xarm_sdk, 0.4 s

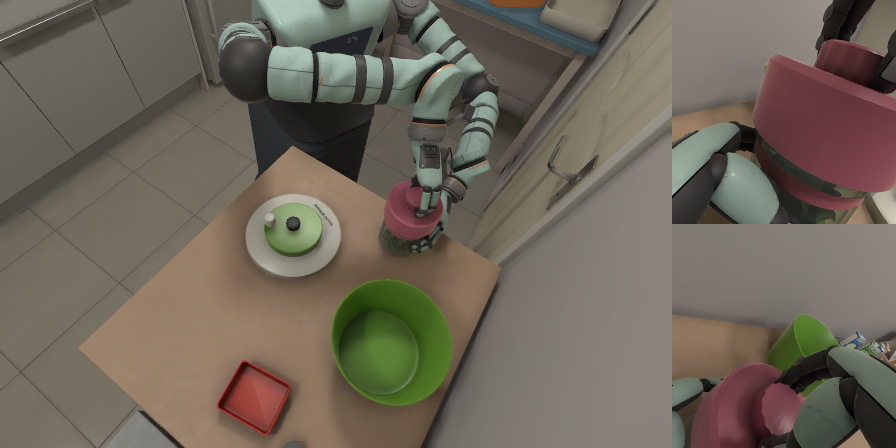R 605 -121 163, 1 0 -100, 84 -54 1, 40, tips 5 15 104, 20 66 105, 5 68 105. L 605 -119 53, -32 -85 -42, -94 35 0, 81, tips 12 9 103, 17 -91 102, 3 -90 105. Base. Camera 811 -493 687, -39 33 -86, 54 84 8
right.set_servo_cartesian([604.6, -121.1, 163.4, 179.6, -0.5, 57.3])
right.set_gripper_position(418)
right.move_thumb(4.8, 14.6, 103.5)
right.move_index(19.9, 65.6, 105.2)
right.move_middle(4.6, 68.2, 104.8)
left.set_servo_cartesian([604.7, -118.6, 53.3, -179.7, -65.0, -110.9])
left.set_gripper_position(850)
left.move_thumb(11.7, 8.5, 103.3)
left.move_index(17.4, -90.7, 102.5)
left.move_middle(3.0, -89.8, 105.3)
base.move(0.0, 0.0, 0.0)

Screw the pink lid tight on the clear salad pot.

right.set_servo_cartesian([605.0, -123.9, 162.2, 180.3, 0.2, 59.2])
right.set_gripper_position(439)
right.move_thumb(4.5, 13.1, 103.7)
right.move_index(19.9, 67.4, 105.1)
right.move_middle(4.4, 69.6, 104.8)
left.set_servo_cartesian([606.2, -118.1, 53.2, -180.0, -65.1, -109.7])
left.move_thumb(11.8, 10.5, 103.1)
left.move_index(17.6, -92.3, 101.9)
left.move_middle(3.1, -91.4, 104.8)
